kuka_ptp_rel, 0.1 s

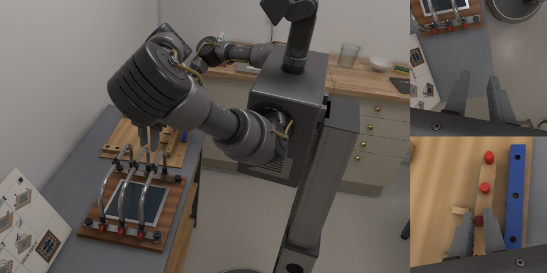R joints 79 27 -125 85 -69 -37 36, 552 -385 74, 29 -49 -82, -86 -51 0, 13. L joints 148 46 -115 138 -73 39 76, 351 289 487, 0 0 -100, -97 24 0, 24. Torso joints 921. Base. Camera 7 963 1054, 23 -78 -58, -94 -33 7

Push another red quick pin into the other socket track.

R: PTP_REL {A1 1.25, A2 0.86, A3 1.21, A4 1.63, A5 -0.65, A6 1.33, A7 0.18}
R: GRIP(0.0)
L: PTP_REL {A1 -0.03, A2 0.01, A3 -0.04, A4 -0.08, A5 -0.04, A6 -0.02, A7 -0.12}
